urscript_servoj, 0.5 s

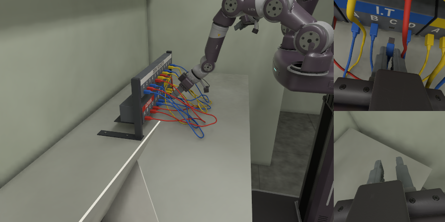R joints 54 -16 44 121 -12 -27 8, 324 -519 353, 57 -63 -53, -74 -67 0, 27. L joints -24 54 21 88 37 -28 -15, 583 26 97, 68 1 -73, 1 -100 -1, 14. Torso joints 786. Base. Camera 285 1197 563, 25 -88 -41, -96 -27 -1
servoj([0.9472, -0.2823, 0.7692, 2.1033, -0.2156, -0.4657, 0.1332]) # right
rq_move(183) # right
servoj([-0.4175, 0.9425, 0.3698, 1.5296, 0.6463, -0.4966, -0.2676]) # left
rq_move(218) # left
set_torso([0.786])
set_base([0.000, 0.000, 0.0000])

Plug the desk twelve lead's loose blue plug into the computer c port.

servoj([0.9632, -0.2740, 0.7706, 2.0977, -0.1842, -0.4776, 0.1109]) # right
servoj([-0.4205, 0.9573, 0.3639, 1.5146, 0.6526, -0.4925, -0.2740]) # left
rq_move(254) # left
set_base([0.000, 0.000, -0.0001])
